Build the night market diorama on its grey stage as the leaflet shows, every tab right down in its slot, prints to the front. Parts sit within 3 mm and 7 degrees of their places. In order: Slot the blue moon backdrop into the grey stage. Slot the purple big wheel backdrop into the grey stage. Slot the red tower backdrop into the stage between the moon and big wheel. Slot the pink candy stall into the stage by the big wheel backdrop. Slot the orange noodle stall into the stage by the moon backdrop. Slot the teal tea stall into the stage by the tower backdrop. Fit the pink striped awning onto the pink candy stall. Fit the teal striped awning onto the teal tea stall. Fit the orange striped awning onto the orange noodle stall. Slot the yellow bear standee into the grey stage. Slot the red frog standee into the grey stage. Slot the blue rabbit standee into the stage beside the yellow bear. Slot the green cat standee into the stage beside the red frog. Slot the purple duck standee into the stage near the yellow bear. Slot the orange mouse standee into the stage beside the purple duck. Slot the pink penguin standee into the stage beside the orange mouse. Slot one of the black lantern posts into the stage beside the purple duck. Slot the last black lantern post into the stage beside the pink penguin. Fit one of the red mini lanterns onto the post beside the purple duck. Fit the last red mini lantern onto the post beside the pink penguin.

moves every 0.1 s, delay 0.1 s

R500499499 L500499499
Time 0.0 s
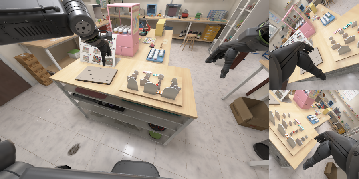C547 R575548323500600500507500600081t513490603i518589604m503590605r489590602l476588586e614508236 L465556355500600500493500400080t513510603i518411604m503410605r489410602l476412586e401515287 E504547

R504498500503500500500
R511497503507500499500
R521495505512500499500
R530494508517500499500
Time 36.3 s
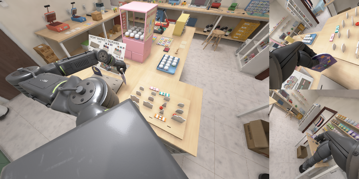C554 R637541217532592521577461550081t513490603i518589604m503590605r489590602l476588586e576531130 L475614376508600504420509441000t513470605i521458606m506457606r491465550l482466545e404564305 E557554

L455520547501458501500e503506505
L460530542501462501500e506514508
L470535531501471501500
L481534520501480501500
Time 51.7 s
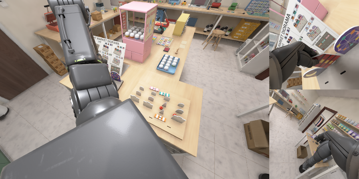C554 R637541217532592521577461550081t513490603i518589604m503590605r489590602l476588586e576531130 L434629402473596507468498405001t513468604i521455606m506454605r492465550l482466545e448521344 E557554

hold
hold
L500500498501500500500
L499501498503501499500
L499502498504501498500
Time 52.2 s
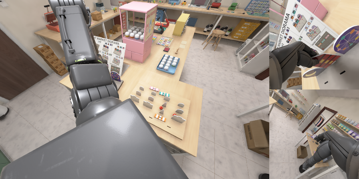C554 R637541217532592521577461550081t513490603i518589604m503590605r489590602l476588586e576531130 L434630402473596508468499405001t513468604i521455606m506454605r492465550l482466545e449522344 E557554

L499503498
L499502498502501499500
hold
hold
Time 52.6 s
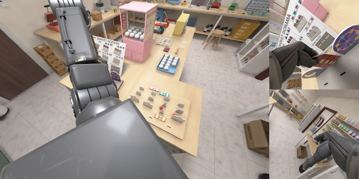C554 R637541217532592521577461550081t513490603i518589604m503590605r489590602l476588586e576531130 L434630402474596511467502406001t513468604i521455606m506454605r492465550l482466545e448523344 E557554

hold
hold
hold
L500498499501500499500
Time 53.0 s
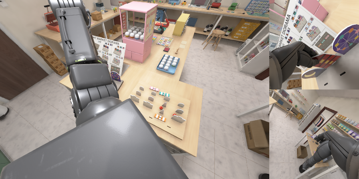C554 R637541217532592521577461550081t513490603i518589604m503590605r489590602l476588586e576531130 L434631402474596512467502406001t513468604i521455606m506454605r492465550l482466545e448523344 E557554

hold
L499499499501500499500
L499500499
L499502499
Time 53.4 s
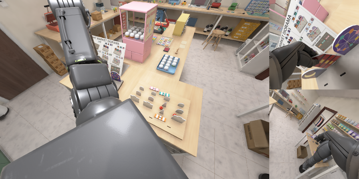C554 R637541217532592521577461550081t513490603i518589604m503590605r489590602l476588586e576531130 L434630402475596512467504406001t513468604i521455606m506454605r492465550l482466545e447523344 E557554

L499504499
L499505499
L499505499
L500505499
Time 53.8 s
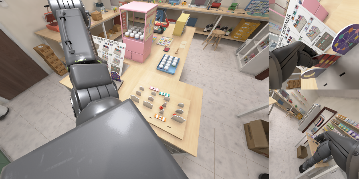C554 R637541217532592521577461550081t513490603i518589604m503590605r489590602l476588586e576531130 L434632402475596512467504406001t513468604i521455606m506454605r492465550l482466545e447524345 E557554

L500506499
L500505499
L500504499
L499502499
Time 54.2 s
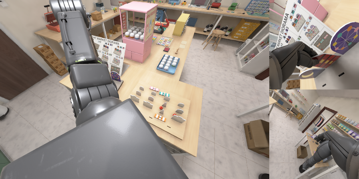C554 R637541217532592521577461550081t513490603i518589604m503590605r489590602l476588586e576531130 L434634402475596512467504406001t513468604i521455606m506454605r492465550l482466545e447526345 E557554

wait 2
Lt501496499i499503499m500502499
L499499499t500499500i500501500m500501500
L499498499t500501500i500499500m500499500
Lt500501500i500499500m500498500
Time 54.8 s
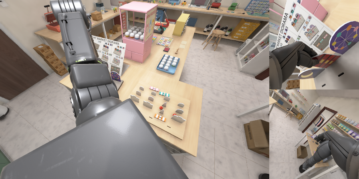C554 R637541217532592521577461550081t513490603i518589604m503590605r489590602l476588586e576531130 L434634402475596512467504406001t513469605i521455606m506454605r492465550l482466545e447526345 E557554

L500497499t500502500i500498500m500498500
L500495499t500502500i500497500m500497500
L500487499t500505500i500493500m500494500r500500501l500500501
L500478499t500511500i499489499m500490500l500500502
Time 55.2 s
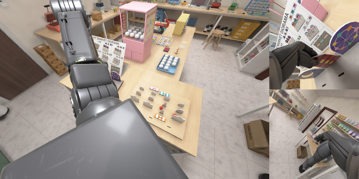C554 R637541217532592521577461550081t513490603i518589604m503590605r489590602l476588586e576531130 L434633402475596512467504406006t513471605i521452606m506451605r492465550l482466545e447525345 E557554

L500468498500502500500t500511500i499487500m500489500r500500502l500500503
L502464496500505500500i499491499
L507468492499510500500i500496500r500500502
L513477486499515500500l500500501
